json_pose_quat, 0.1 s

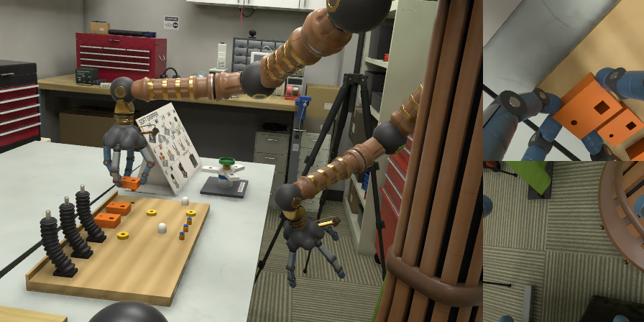R 361 17 620, 5 -52 -85, -13 84 -52, 195, tips 0 -110 179, 109 0 179, 0 109 179, -109 0 179. L 728 539 839, 1 0 -100, -60 -80 0, 56, tips 0 61 179, 18 0 179, 0 -15 178, -42 0 178. Base. Camera -601 907 1311, 82 -50 -28, -50 -86 7
{"right": {"position": [0.361, 0.017, 0.620], "rotation": [0.004, -0.070, 0.960, -0.270], "gripper": 0.195, "thumb": [0.000, -0.110, 0.179], "index": [0.109, 0.000, 0.179], "middle": [0.000, 0.109, 0.179], "ring": [-0.109, 0.000, 0.179]}, "left": {"position": [0.728, 0.539, 0.839], "rotation": [0.000, -0.950, 0.313, -0.003], "gripper": 0.056, "thumb": [0.000, 0.061, 0.179], "index": [0.018, 0.000, 0.179], "middle": [0.000, -0.015, 0.178], "ring": [-0.042, 0.000, 0.178]}, "base": [0.000, 0.000, 0.000]}

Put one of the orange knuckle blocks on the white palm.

{"left": {"position": [0.732, 0.524, 0.877], "rotation": [-0.001, -0.943, 0.332, 0.000], "gripper": 0.041, "thumb": [0.000, 0.045, 0.175], "index": [-0.005, 0.000, 0.165], "middle": [0.000, 0.005, 0.166], "ring": [-0.021, -0.001, 0.170]}}
